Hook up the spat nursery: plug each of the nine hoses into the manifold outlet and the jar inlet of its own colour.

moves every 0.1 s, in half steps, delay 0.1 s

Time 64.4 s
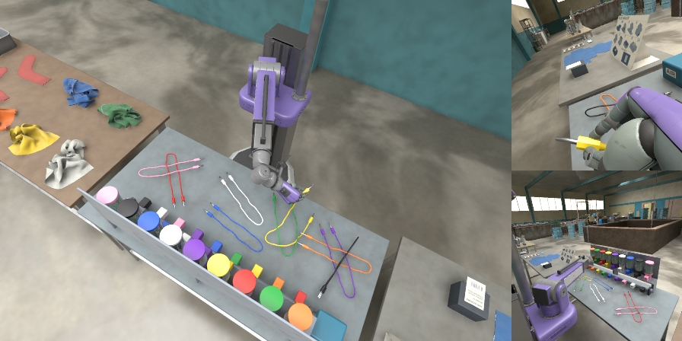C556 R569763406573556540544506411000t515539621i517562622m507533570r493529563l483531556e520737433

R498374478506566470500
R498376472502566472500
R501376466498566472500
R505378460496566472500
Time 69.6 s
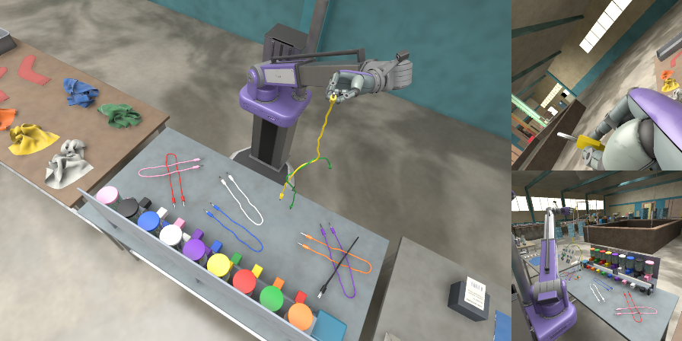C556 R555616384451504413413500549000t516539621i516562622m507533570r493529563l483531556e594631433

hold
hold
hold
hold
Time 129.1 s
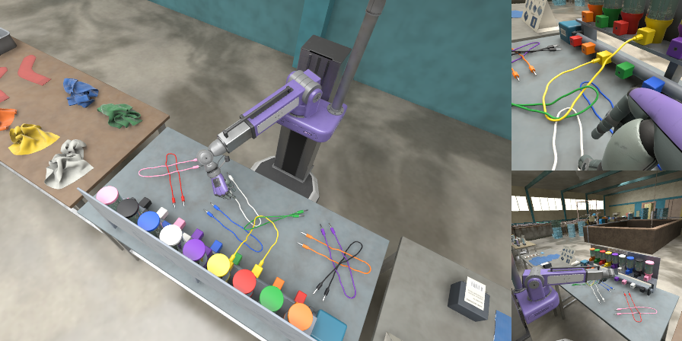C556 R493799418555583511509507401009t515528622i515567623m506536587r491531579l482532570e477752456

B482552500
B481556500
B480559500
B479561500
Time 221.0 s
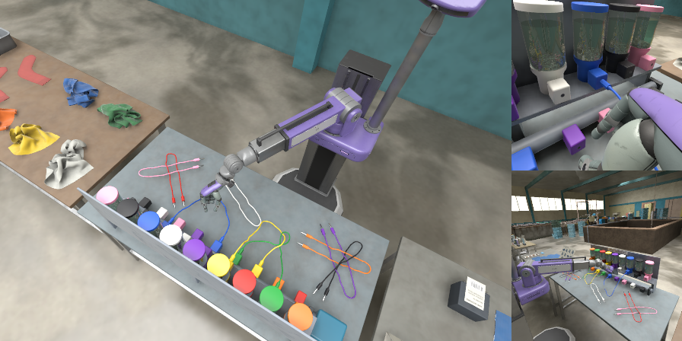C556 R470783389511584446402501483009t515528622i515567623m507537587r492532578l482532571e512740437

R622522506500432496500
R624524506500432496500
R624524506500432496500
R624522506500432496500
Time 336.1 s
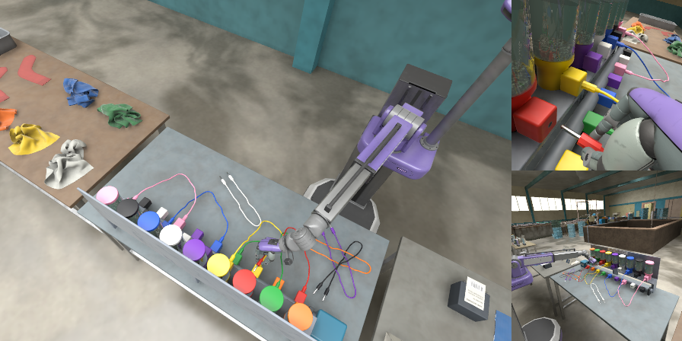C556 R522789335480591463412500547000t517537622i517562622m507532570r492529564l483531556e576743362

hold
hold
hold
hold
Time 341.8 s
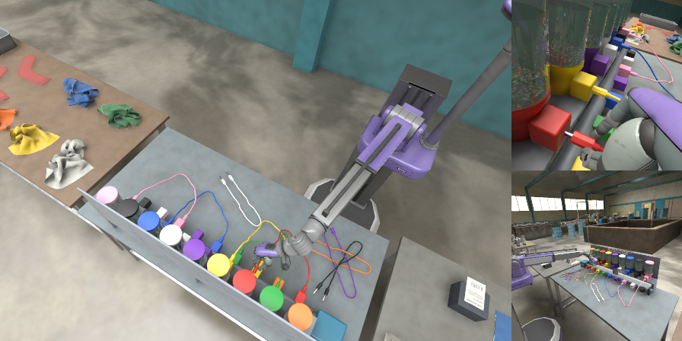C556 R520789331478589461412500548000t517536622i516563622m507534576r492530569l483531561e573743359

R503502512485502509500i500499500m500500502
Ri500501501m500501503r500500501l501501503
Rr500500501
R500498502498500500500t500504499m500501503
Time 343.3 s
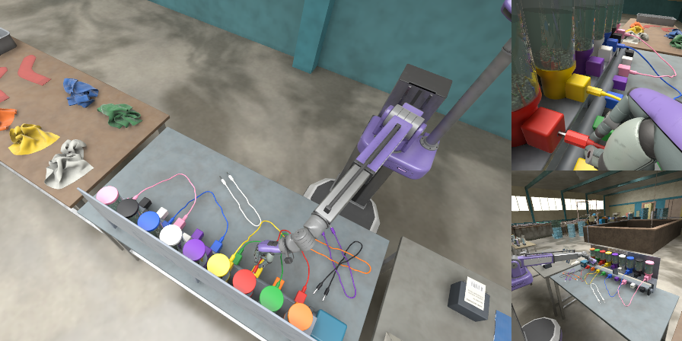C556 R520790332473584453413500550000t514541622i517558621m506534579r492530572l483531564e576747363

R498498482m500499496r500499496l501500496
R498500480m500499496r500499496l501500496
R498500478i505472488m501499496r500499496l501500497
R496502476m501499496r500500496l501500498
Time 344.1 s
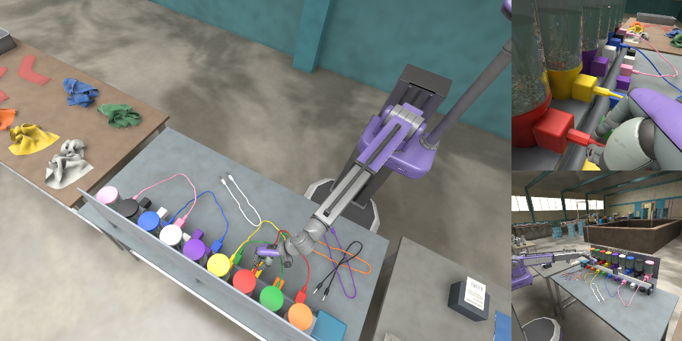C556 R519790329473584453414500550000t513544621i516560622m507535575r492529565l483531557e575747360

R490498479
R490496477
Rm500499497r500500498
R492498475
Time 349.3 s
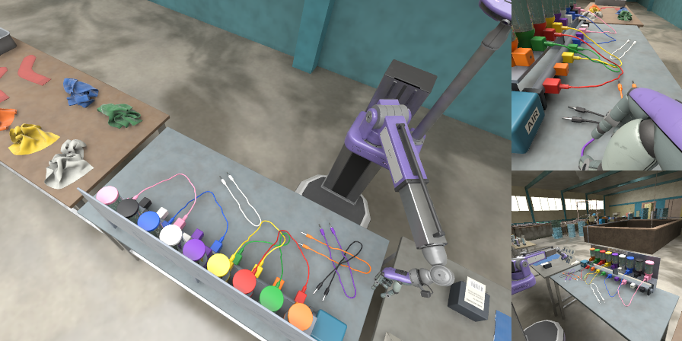C556 R635787310465583456428507569009t515528622i515567623m507536587r492532578l482532570e676743339

B508438500
B507440500
B507444500
B506451500
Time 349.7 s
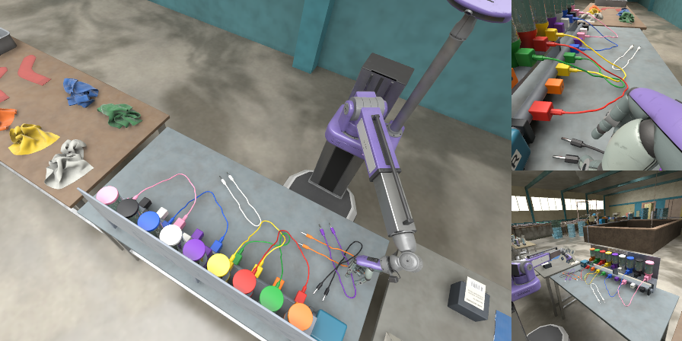C556 R611787322465583456428507569009t515528622i515567623m507536587r492532578l482532570e652743350

B504462500
B503474499
B502488500
hold
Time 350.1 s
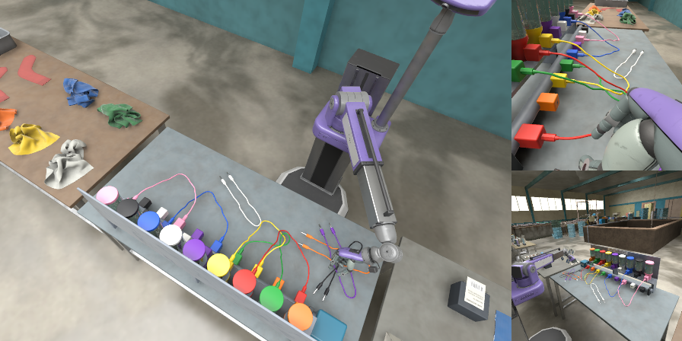C556 R597787328465583456428507569009t515528622i515567623m507536587r492532578l482532570e636743358

hold
hold
hold
R496506502
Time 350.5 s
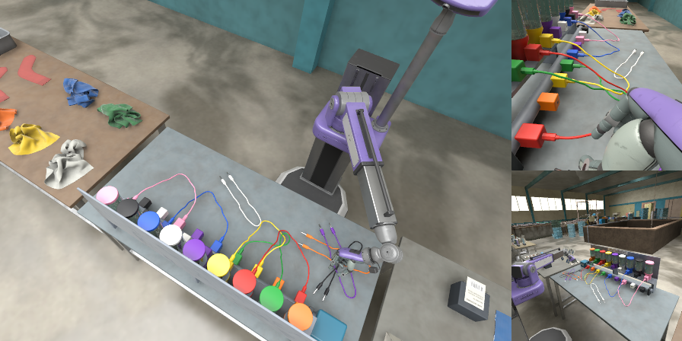C556 R597787328465583456428507569009t515528622i515567623m507536587r492532578l482532570e635743358

R494518500
R492538495
R489554491
R487572489
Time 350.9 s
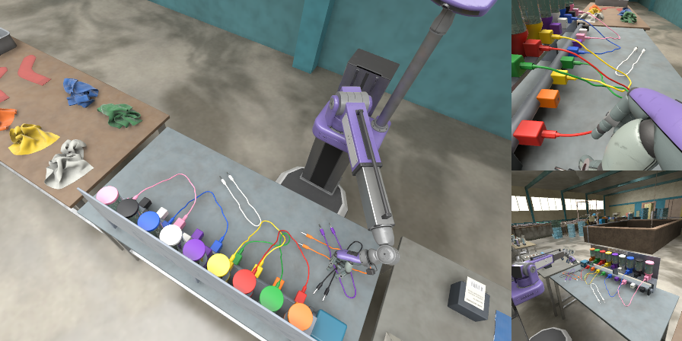C556 R596792327465583456428507569009t515528622i515567623m507536587r492532578l482532570e635746357

R483580489
R483586489
R483582489
R485576489
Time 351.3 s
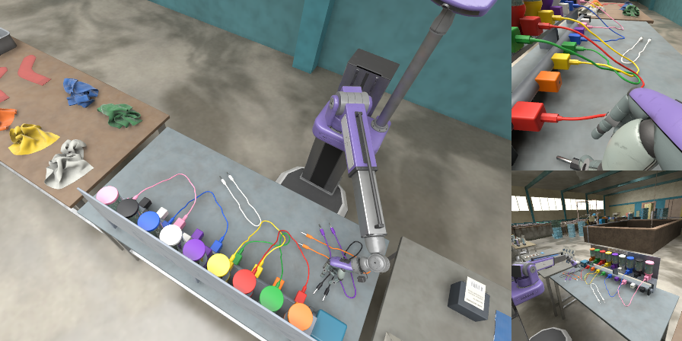C556 R593809324465583456428507569009t515528622i515567623m507536587r492532578l482532570e632760354

R487568491
R491552493
R494538498
R496524500
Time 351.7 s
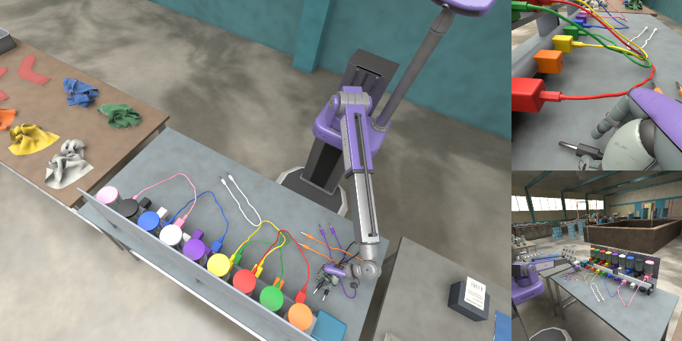C556 R591822322465583456428507569009t515528622i515567623m507536587r492532578l482532570e630772351

R498514500
hold
hold
R498500502498498500500t500503500i500496499
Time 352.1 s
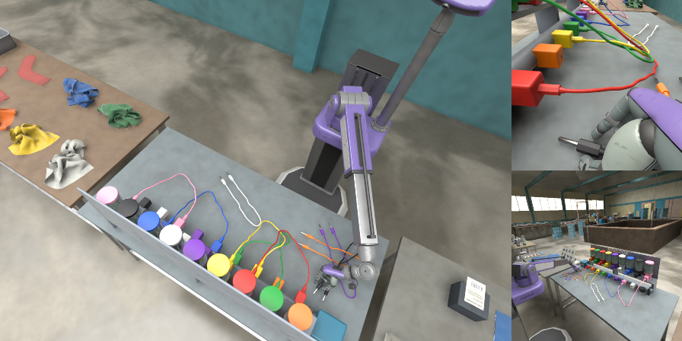C556 R591824322465583456428507569009t515528622i515567623m507536587r492532578l482532570e630776351

Rt500505500i501494499
Ri500496499
Rt500504500i500501500
Rt500504500
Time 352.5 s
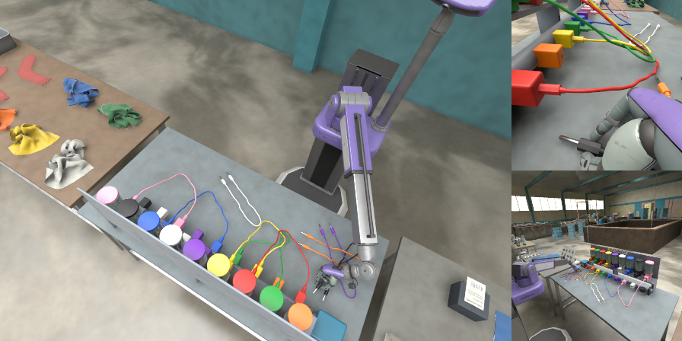C556 R590825322465582455428507569002t515532622i516563622m507536587r492532578l482532570e630776351

Rt500504500
R500498502t499504500i499507501
Rt499504500
Rt500504498i500501500
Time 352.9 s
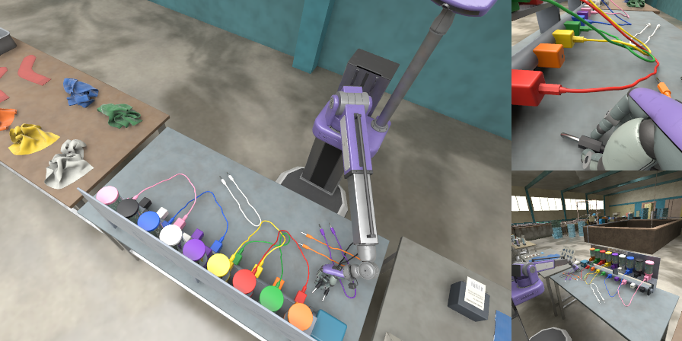C556 R591824322465582455428507569000t515536622i516566622m507536587r492532578l482532570e630776352

Rt502513495i502488498m500499497r500499496l501500498
Rt503521490i503479494m500498496l501499496
Rt502517492i502481495m500498496r500499496
Rt501510496i501490498m500498496r500499496l501499496
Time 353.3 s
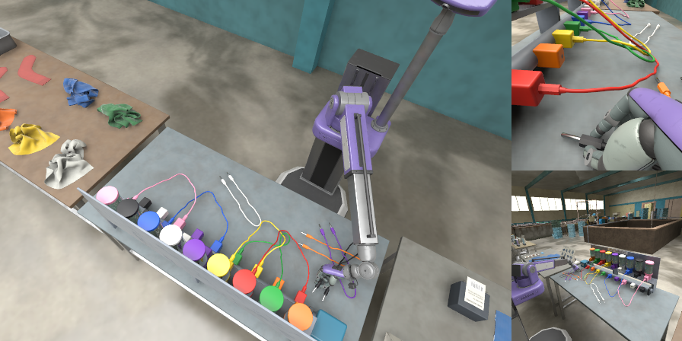C556 R591825322465582455428507569000t515540621i516564622m507535584r492531575l483532567e630776352

Rt501509497i501492499m500498496r500499496l502500496
Rt501511496i502489498m500498496r500499496l501500496
R500498504t502516493i503484496m500499496r500499496l501500496
R503498508t502514494i502488497m500499496r500499496l500499496
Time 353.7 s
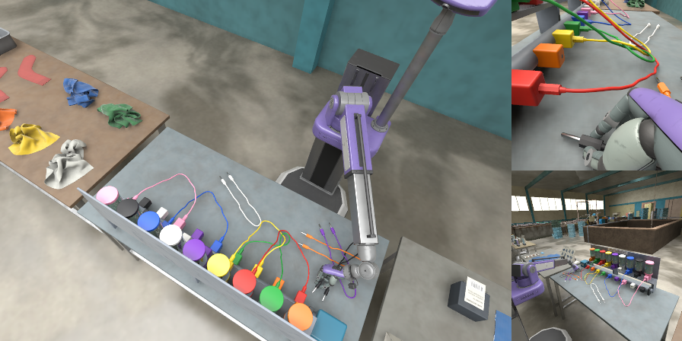C556 R591825322465582455428507569000t515539621i516564622m506534580r492530571l484531562e630776352

R508496519t502518493i502485496m500499496r500499496
R516494529i501484496m500499496r500499496l500500497
R519490536t502517494m500499496r500500496
R519484538t502516494m500499496r500500496
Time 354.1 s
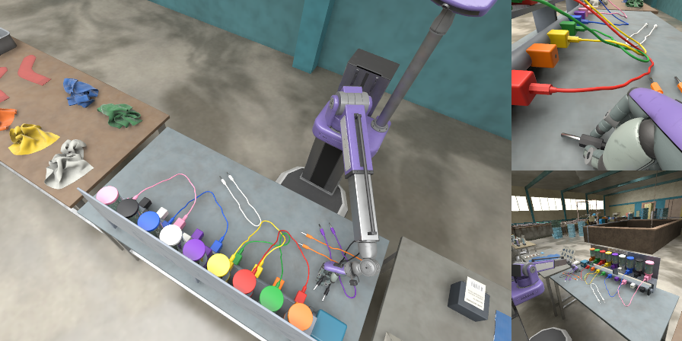C556 R593824325465582455428507569000t515540621i516565623m506533576r492528567l483530558e631775355

R517470536t502517493m501499496
R516454527500500502500
R518436522498498502500m500500497
R524420522498496504500
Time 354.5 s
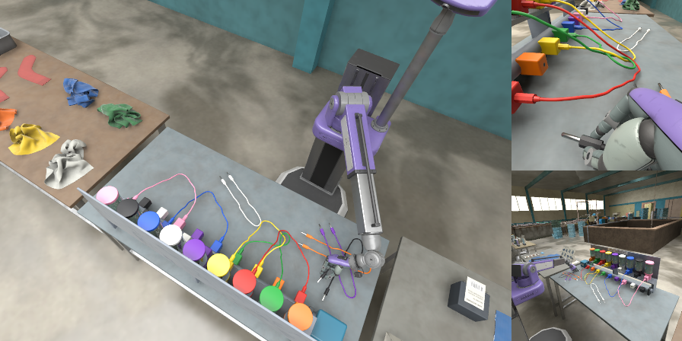C556 R597817331465582455428507569000t515539622i516563622m507532572r492529565l483531557e635771361

R534408527498494504500
R542398532498494506500
R547394534495492508500t503522490i503481495
R551394534495490508500t504525488i504477493
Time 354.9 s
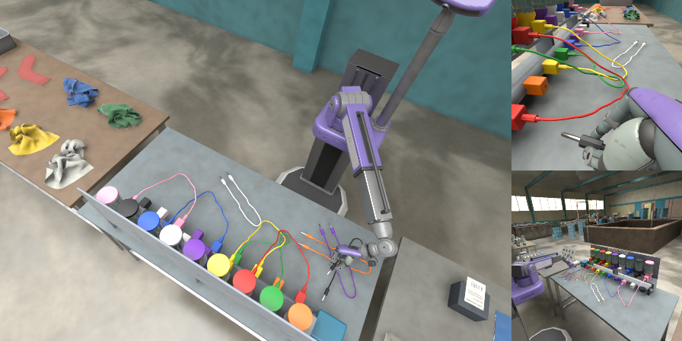C556 R604799336464580452425506565000t515539622i516563622m507532571r492529565l483531557e641756368

R551396536495490508500t504528485i504474491
R551396540495492508500t505531483i505470489
R550398544493492507500t506533480i503466486
R550398548491490509500t509533480i501465484
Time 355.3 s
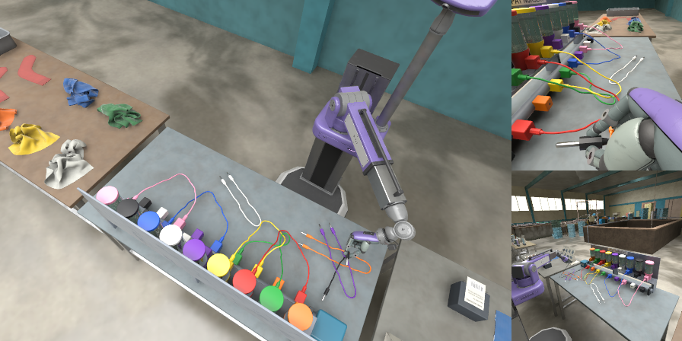C556 R614778343463577447420504560000t511542621i520563623m507532570r492529565l483531557e650741379

R548400552491490511500t512533479
R548402554491490511500i506465485
R550402556489490511500
R548402554489492509500
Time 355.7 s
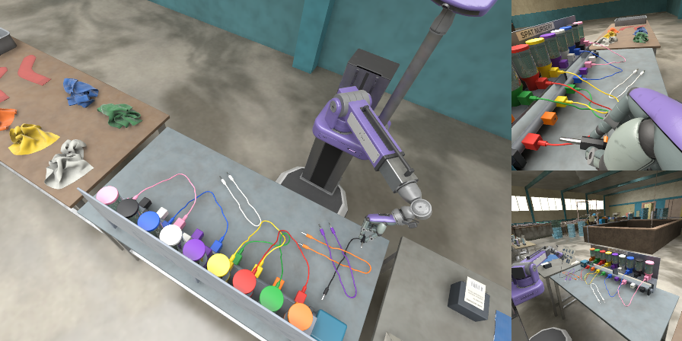C556 R625758353463571440416502554000t513541621i516563622m507532570r492529564l483531557e659727393

R542400550487492509500
R535394543487494509500
R525390534487496509500
R520384524487498509500
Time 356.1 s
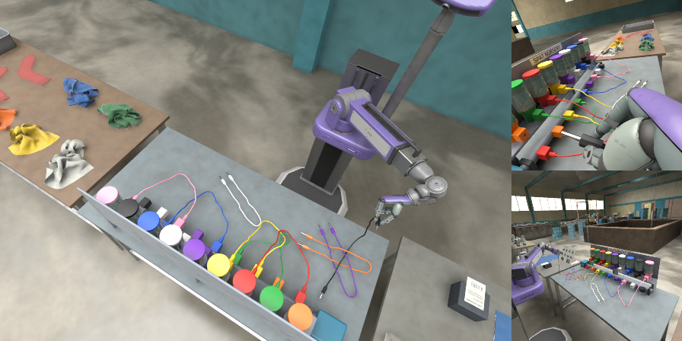C556 R633738362462563433413501550000t515540622i516563622m507532570r492529564l483531557e667714406

R514380519485500509500
R511380517485500509500
R509378515485500509500
R505378510487500509500
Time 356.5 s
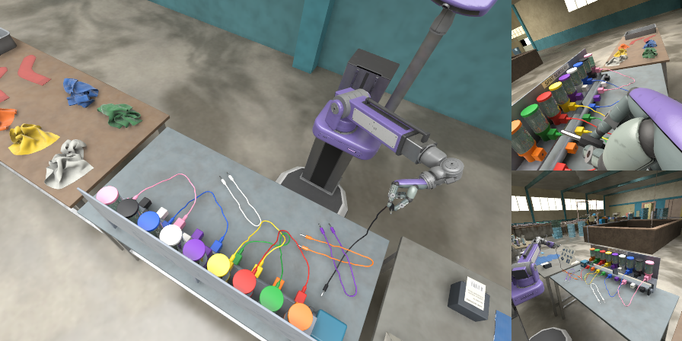C556 R636715366459555427413500549000t516540622i516563622m507532570r492529564l483531557e671699412

R500378506487502507500
R494378501487502507500
R490378497487500507500
R488376495487500507500
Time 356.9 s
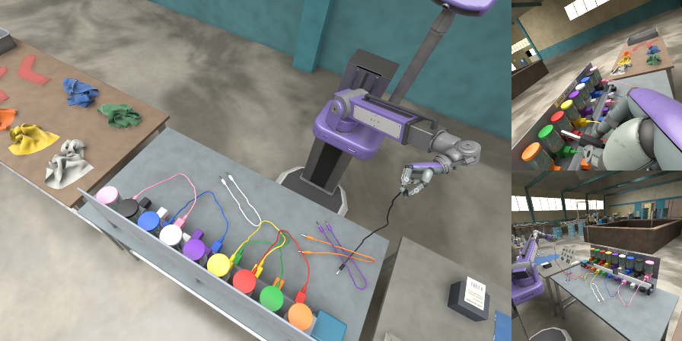C556 R636691367456547424413500550000t516540622i516563622m507532570r492529564l483531557e672682414

R484378495487500507500
R483378493487500507500
R477378490487500507500
R473380488489500507500
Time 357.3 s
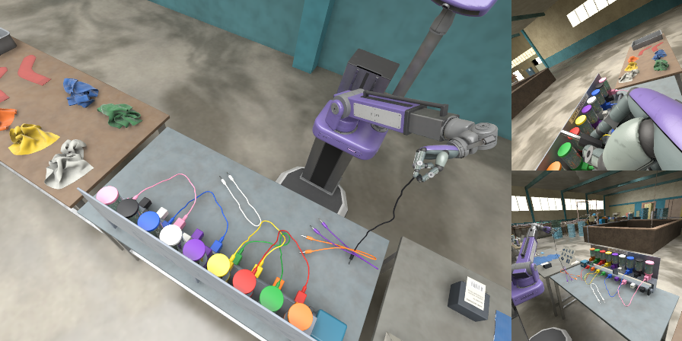C556 R633666366455540420413501549000t516540622i516563622m507532570r492529564l483531557e672665413

R467382487489500507500
R463384485489500507500
R461388487489500507500
R465398487492500505500
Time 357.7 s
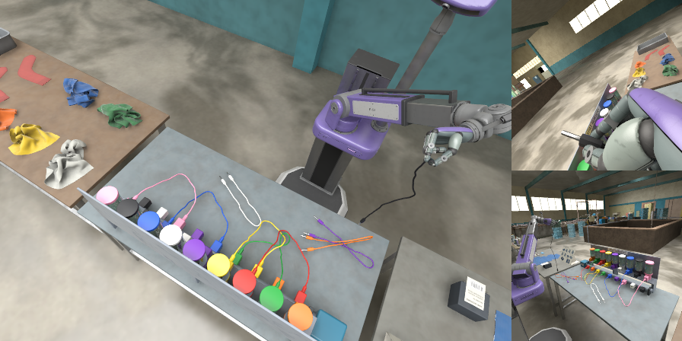C556 R627643363453533418413500549000t516540622i516563622m507532570r492529564l483531557e668647410

R471418490494500503500
R479442492494500503500
R488466497
R494486500
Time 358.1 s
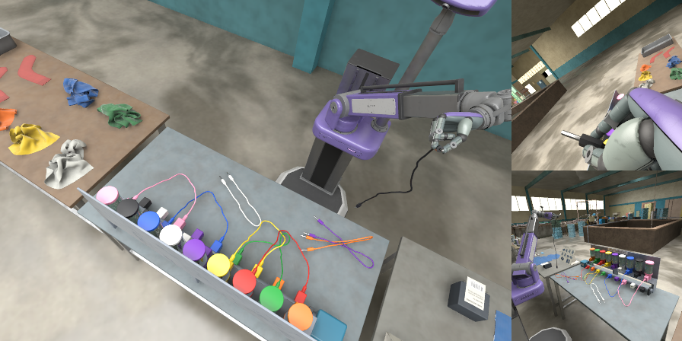C556 R622628361453528416413500549000t516540622i516563622m507532570r492529564l483531557e664635408

hold
hold
hold
hold
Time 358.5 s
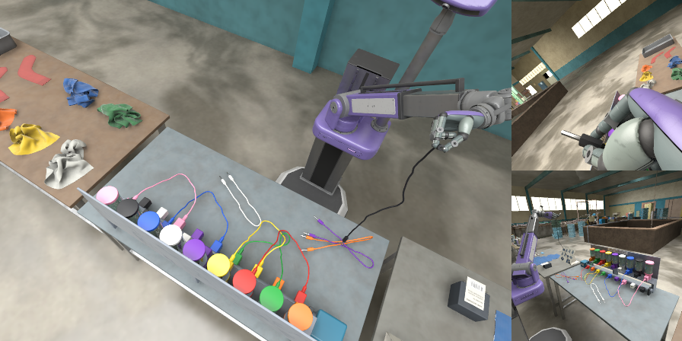C556 R622628360453528416413500549000t516540622i516563622m507532570r492529564l483531557e663634407

hold
R496498502
hold
hold
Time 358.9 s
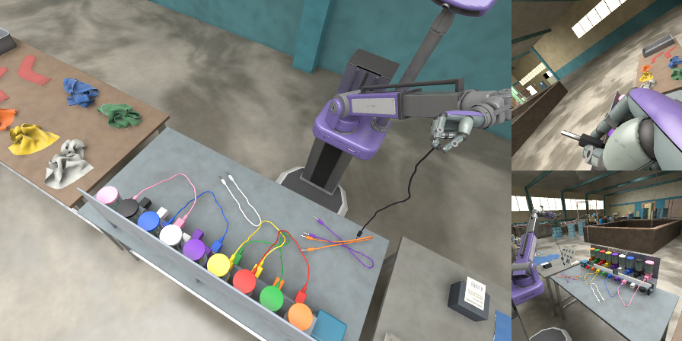C556 R622628360453527416413500549000t516540622i516563622m507532570r492529564l483531557e663634407

hold
Rt506534479
hold
hold
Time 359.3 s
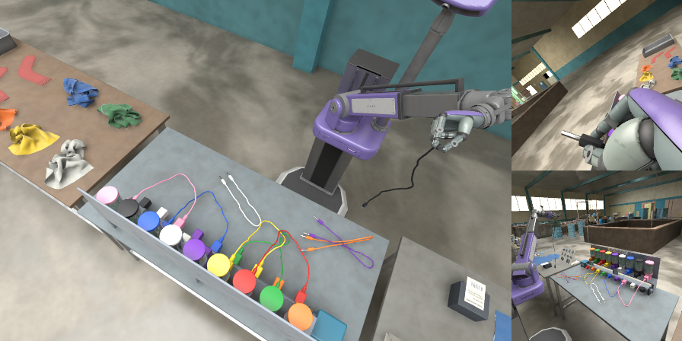C556 R622628360453527416413500549000t516540622i516563622m507532570r492529564l483531557e663634407

hold
hold
hold
hold
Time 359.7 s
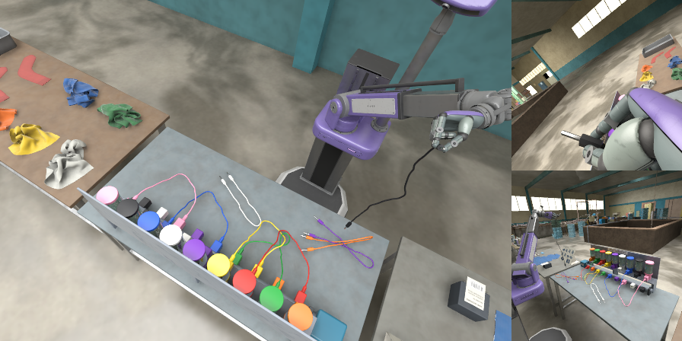C556 R622628360453527416413500549000t516540622i516563622m507532570r492529564l483531557e663634407

hold
hold
hold
hold
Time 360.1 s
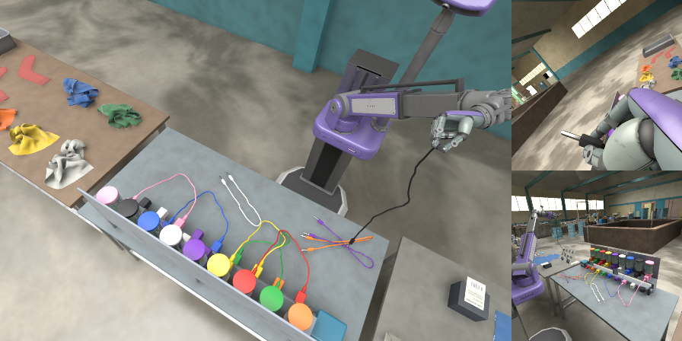C556 R622628360453527416413500549000t516540622i516563622m507532570r492529564l483531557e663634407

hold
hold
hold
hold
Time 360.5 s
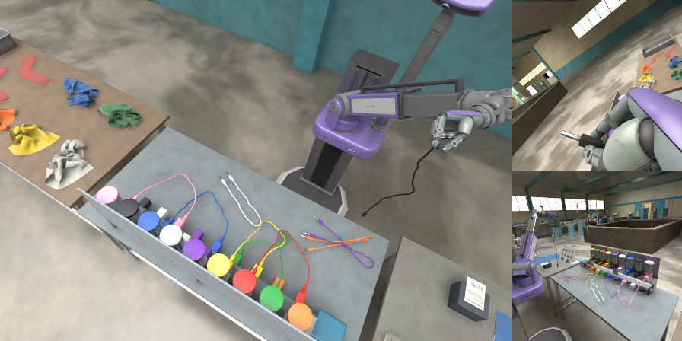C556 R622628360453527416413500549000t516540622i516563622m507532570r492529564l483531557e663634407

hold
hold
hold
hold
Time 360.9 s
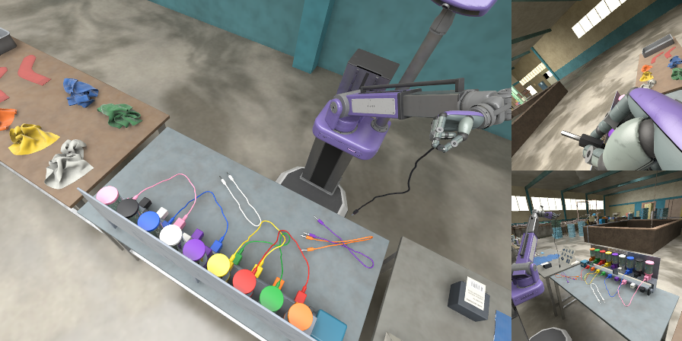C556 R622628360453527416413500549000t516540622i516563622m507532570r492529564l483531557e663634407

hold
hold
hold
B500497500
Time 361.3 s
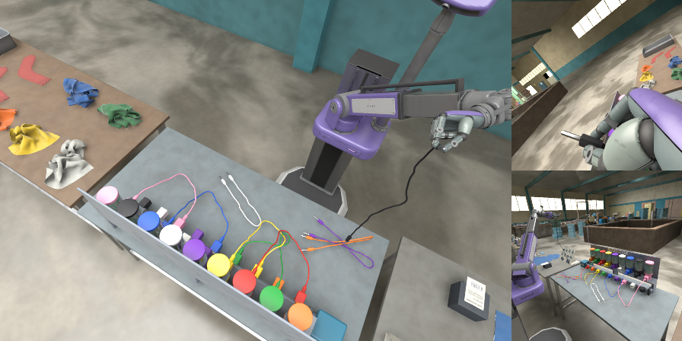C556 R622628360453527416413500549000t516540622i516563622m507532570r492529564l483531557e663634407

B501489500
B502479500
Rt505534479 B503470500
B504462500
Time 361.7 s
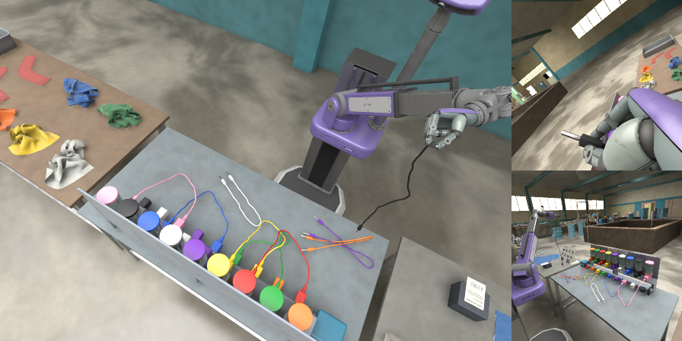C556 R616628363453527416413500549000t516540622i516563622m507532570r492529564l483531557e659634410

Rt505533480i506466486m500500499r499500498 B504454500
Rt504525487i505475492l501500500 B505447500
Rt503517492i503484495l500500499 B505442499
Rt504516493i496484495 B506438499
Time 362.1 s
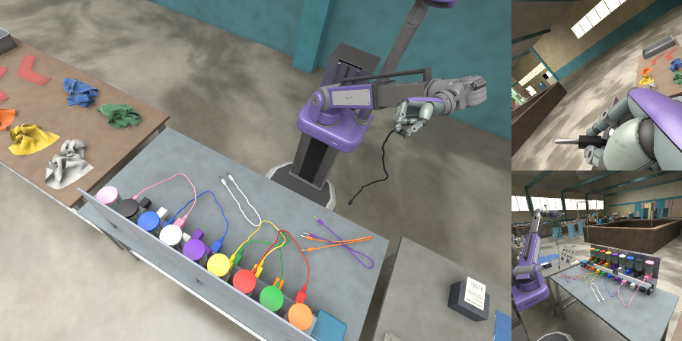C556 R598627373453527416413500549000t513542621i528561622m507532570r492528564l483531556e642634418

Rt509514493i490486495l500500501 B506434500
Rt510514494i497483495 B507431500
Rt508516493i500484496 B506430500
B506431500
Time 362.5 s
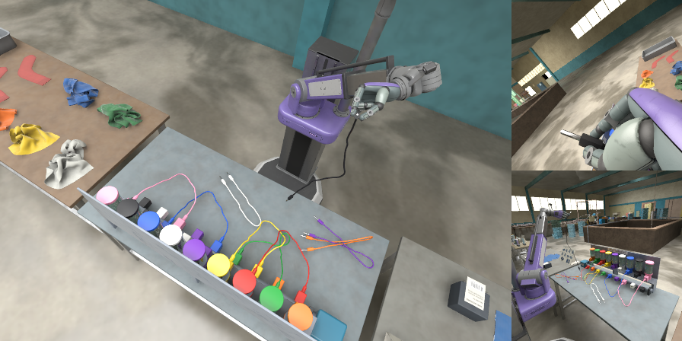C556 R571627386452527416413500549000t516540622i516564623m507532569r492528563l482531556e616634431

B506432500
B506435499
Rt501516493 B506440499
B506444500
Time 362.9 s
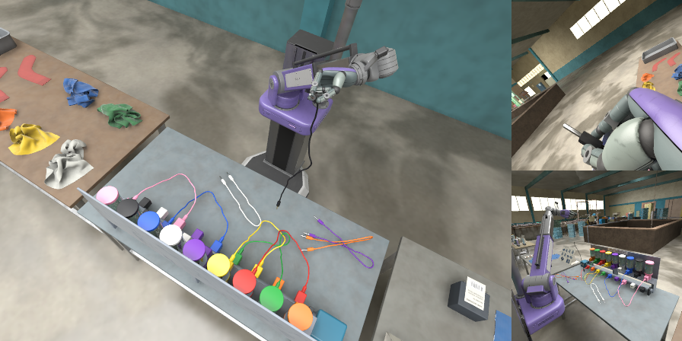C556 R546628399452527416413500550000t518540622i515564623m507532569r492528563l482531556e591634444

B505451500
B503458500
B503467500
B502475500
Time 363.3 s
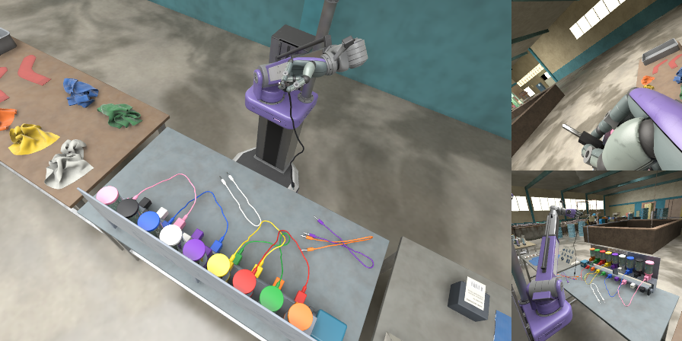C556 R528628408452528416413500549000t517540622i515564623m507532569r492528563l482531556e571634454

R500500500 B501485500
B501494500
Rt500516493l501500501
hold
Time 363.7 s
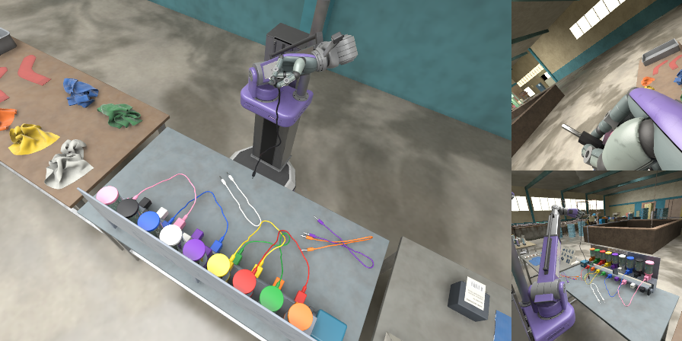C556 R523628410452527416413500549000t517540622i515564623m507532569r492528563l482531556e565634457

hold
hold
hold
hold
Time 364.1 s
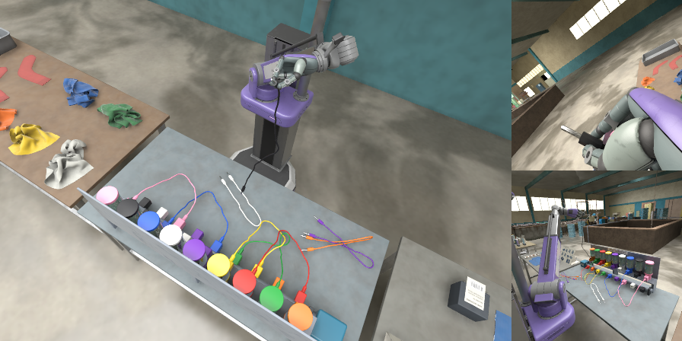C556 R523628410452527416413500550000t516540621i515565623m507532569r492528564l483531556e565634457

hold
hold
hold
hold
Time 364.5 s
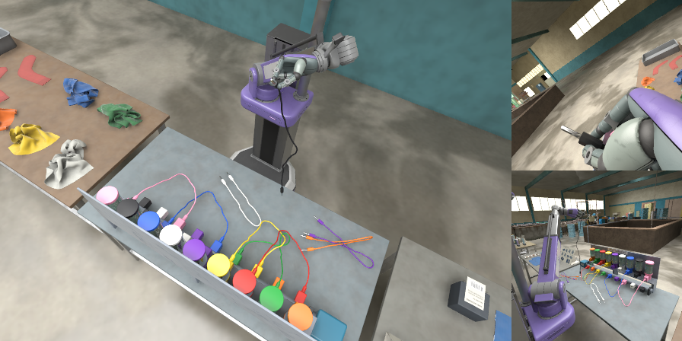C556 R523628410452527416413500550000t516540622i515565623m507532569r492528564l483531556e565634457

hold
hold
hold
hold
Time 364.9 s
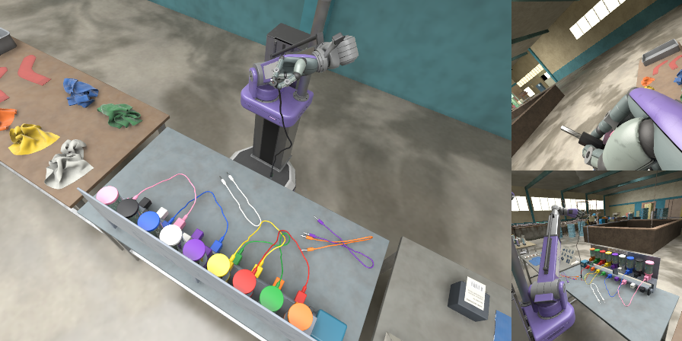C556 R523628410452527416413500550000t516540622i515565623m507532569r492528564l483531556e565634457

R483500507t500516493i503483496
R467502513
R438506525
R415510535
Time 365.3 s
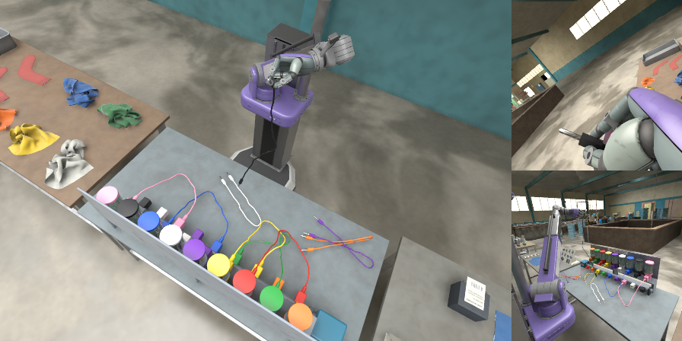C556 R519628411452528416413500549000t515540622i516564623m507532569r492528564l483531556e562634458

R394512541
R382514544502500498500t503520491i503480494
R378514544t503524488i503476492
R376514542t504527486i503472490
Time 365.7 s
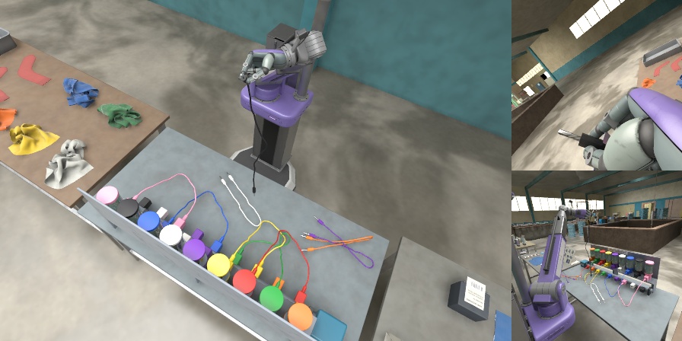C556 R498631419453528416413500549000t515540622i517564623m507532569r492528564l483531556e546637465

R376514542t505530483i504469488
R374516540t506533481i506466486
R376516540502500500500t507533479i504464484
R376518540t508533480
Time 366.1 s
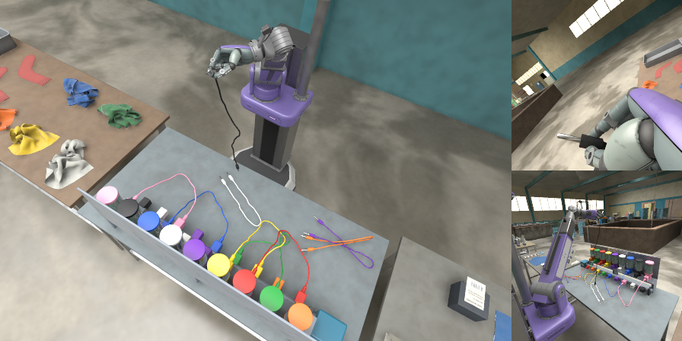C556 R474634427453529416413500549000t513541621i517564623m507532569r492528564l483531556e526641473

R378520542502502498500
R378522544504502498500
R378524544504502498500
R378526544
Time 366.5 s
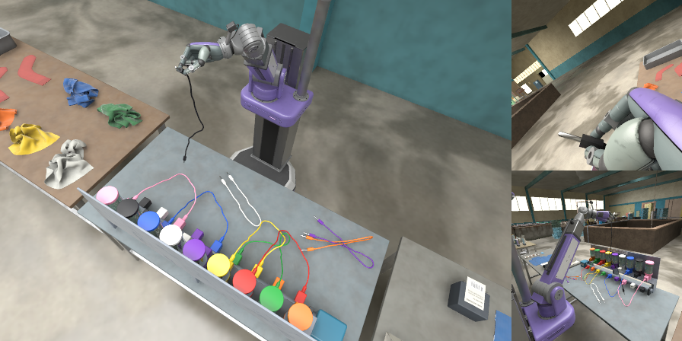C556 R450639435454531417413500549000t513541621i516564622m507532569r492528564l483531556e506644480

R378526544502502498500
R378524542504502498500
R378526538504500498500
R379532534504500498500t509534479i507465485
